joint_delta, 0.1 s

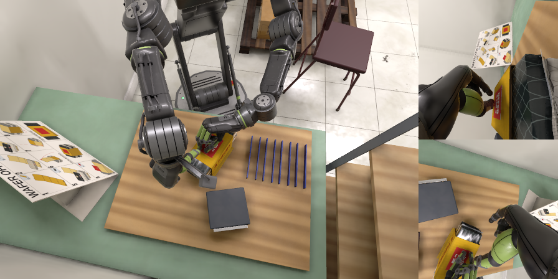R joints 93 10 -75 8 68 -96 57, 642 -277 228, -31 43 -85, 38 -76 -52, 54, tips 15 -1 124, 15 94 125, 6 43 74, -10 40 66, -22 39 59. L joints 59 -7 -55 43 111 -49 -121, 575 -211 136, 46 -62 -64, 51 77 -38, 0, tips 12 -37 124, 16 -58 126, 6 -44 75, -10 -40 66, -21 -39 59. Torso joints 447. Base. Camera 812 -257 797, -36 10 -93, 32 95 -2

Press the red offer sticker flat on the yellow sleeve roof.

R500498500494500501497499t500500500i500500500m500500500r500500499l500500499 L498498501494501499496501t505503501i500500500m500500500r500500500l500500500 B500500500
